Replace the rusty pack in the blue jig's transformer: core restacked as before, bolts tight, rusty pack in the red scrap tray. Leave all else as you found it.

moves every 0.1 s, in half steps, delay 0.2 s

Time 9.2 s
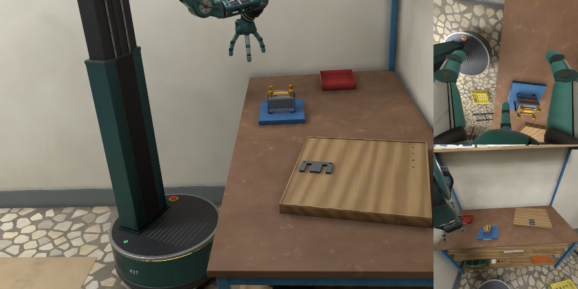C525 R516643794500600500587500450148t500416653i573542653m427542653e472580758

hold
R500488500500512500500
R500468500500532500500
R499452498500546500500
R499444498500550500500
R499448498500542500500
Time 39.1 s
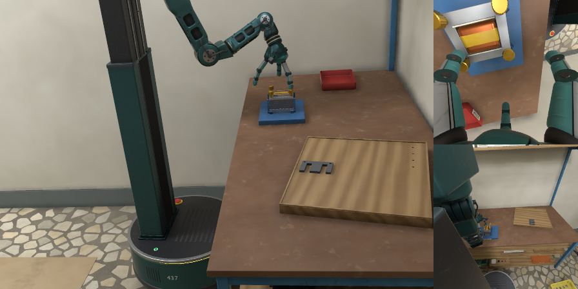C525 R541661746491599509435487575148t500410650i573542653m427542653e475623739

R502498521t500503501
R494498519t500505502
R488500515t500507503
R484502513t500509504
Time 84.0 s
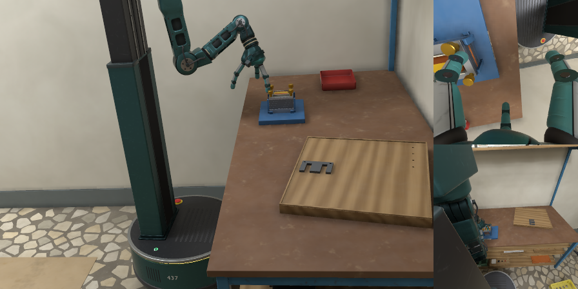C525 R516660739492599509433488573148t500419654i573542653m427542653e451629733

R496500484t500497499
R503498483t500496499
R506498481
R504500480t500496499
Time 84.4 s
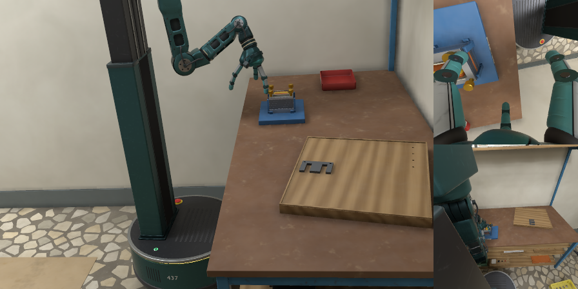C525 R515660736492599509434487574148t500418653i573542653m427542653e449629732

R502500481
R512500483
R525500483t500501500
R521500489
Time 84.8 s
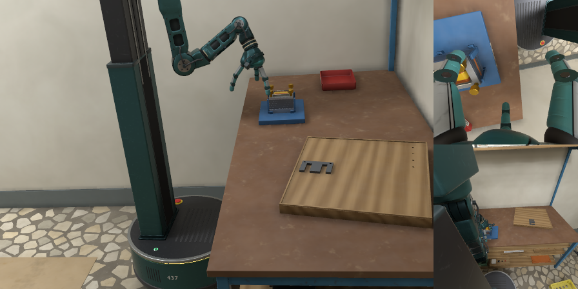C525 R516660732492599509434487574148t500414652i573542653m427542653e450629732

hold
hold
hold
R500482500t500503500i498499500m502499500
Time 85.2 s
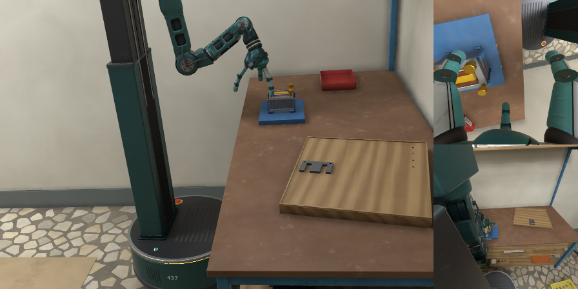C525 R519660730492599509433487574148t500416652i573542653m427542653e452629732

R505468502499498498500t500509500i493496500m507496500
R530470507496494497500t500512500i490494500m510494500
R555480512494488496500t500511500i490494500m510494500
R577494515494484492500t500501501i496498501m504498501
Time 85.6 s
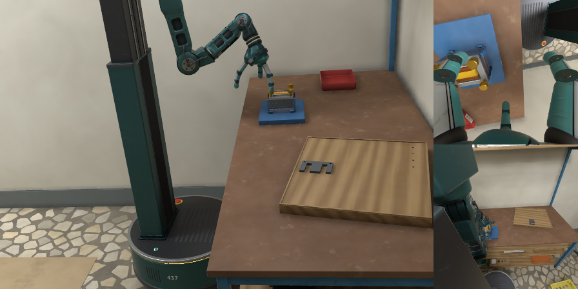C525 R521655731493599508432489572136t500424653i566538653m434538653e456628733

R584506516493484490500t500513502i481489502m519489502
R577514515494486492500t500498500i499499500m501499500
R563518513494488492500t500500499
R540522509495492494500t500499499i501500499m499500499
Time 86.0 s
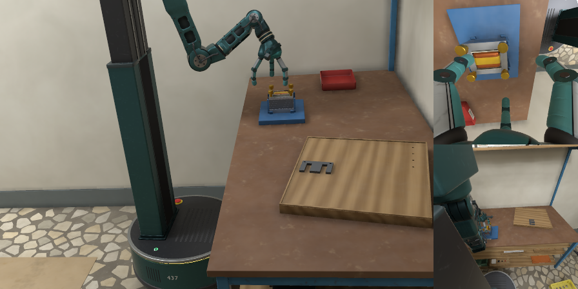C525 R538655734497600502424496565108t500434654i553530655m447530655e467626735

R521522505498494496500t500501499i504502499m496502499
R507514501
R502504499
hold
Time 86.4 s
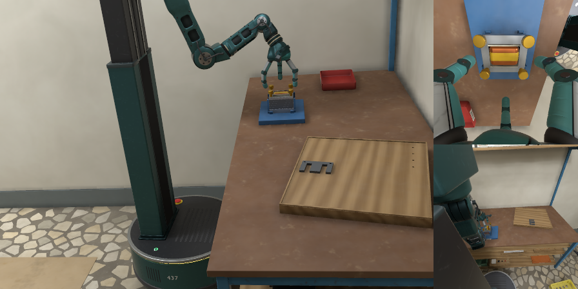C525 R544659735499600500421499561119t500431653i558534653m442534653e469625736

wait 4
R502500499
hold
hold
hold
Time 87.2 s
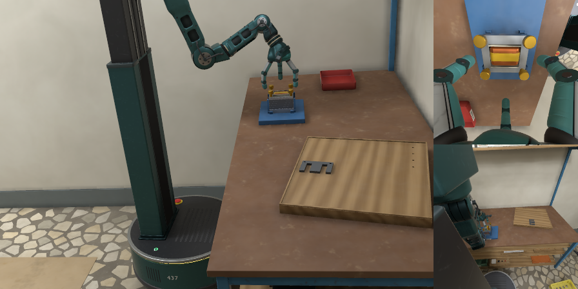C525 R544659735500600500421500561122t500431652i560535653m440535653e469625736

R500512500
R501528502499502498500
R503538501
R503536501
